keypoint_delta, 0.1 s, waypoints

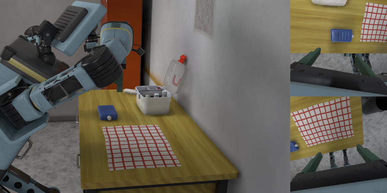R -94 352 1315, 0 100 0, 17 0 -98, 110. L -251 386 1823, 14 99 -9, 1 -9 -100, 110. Base. Camera 653, 1 29 96, 100 -3 0

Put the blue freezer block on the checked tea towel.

R500500500 L495532521481494487520503484 B501500500
